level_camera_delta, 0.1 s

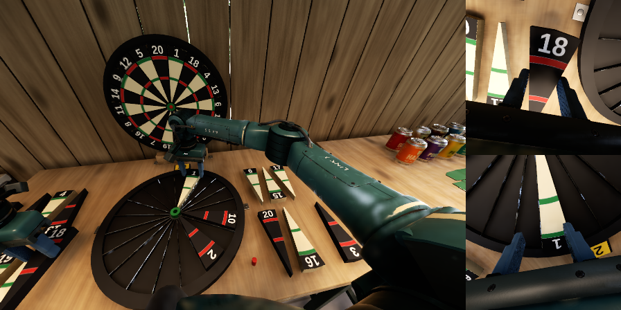R -151 396 434, 0 100 0, -99 0 12, 57. L -442 390 157, 1 100 0, 99 -1 15, 42. Base. Camera 1276, 0 58 81, 100 0 0

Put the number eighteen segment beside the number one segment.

R549487507499495500500 L544479538501510500494 B500500500
